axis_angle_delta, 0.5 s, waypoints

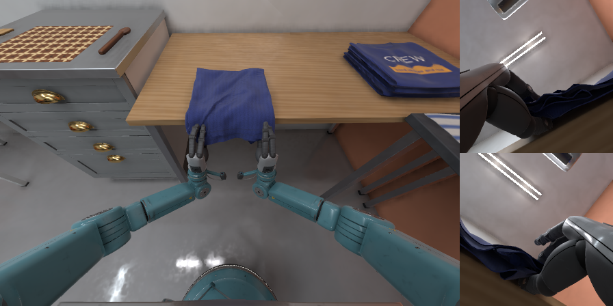R 571 -97 785, 81 11 58, -57 -8 82, 39, tips 15 24 124, 21 99 126, 4 57 125. L 571 84 784, 81 -11 57, 56 -8 -82, 11, tips 15 -31 125, 21 -54 127, 4 -59 126. Base. Head 0 55. Camera 253 0 1119, 57 0 -82, 0 -100 0

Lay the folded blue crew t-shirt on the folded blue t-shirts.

right gripper: 2.9; thumb: 0.0 0.5 0.0; index: 0.0 0.4 -0.1; middle: 0.0 -1.0 0.0
left position: 0.0 0.0 0.0; gripper: 0.0; thumb: 0.0 -0.4 0.0; index: 0.0 0.6 -0.1; middle: 0.0 1.0 0.0
base: 0.0 0.0 0.0
